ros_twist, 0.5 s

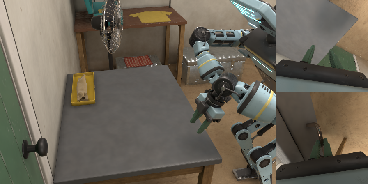R 505 -5 679, 56 0 -83, -83 0 -56, 12. L 632 305 891, 37 -12 -92, -17 96 -20, 45. Base. Camera 982 1066 1554, -13 -84 -53, -99 17 -2

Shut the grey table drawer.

right_twist: {linear: {x: -0.007, y: 0.000, z: 0.007}, angular: {x: 0.02, y: -0.03, z: -0.02}}
right_gripper: {position: 0.028}
left_twist: {linear: {x: 0.000, y: 0.000, z: 0.000}, angular: {x: 0.00, y: 0.00, z: 0.00}}
left_gripper: {position: 0.045}
cmd_vel: {linear: {x: 0.000, y: 0.000}, angular: {z: 0.000}}
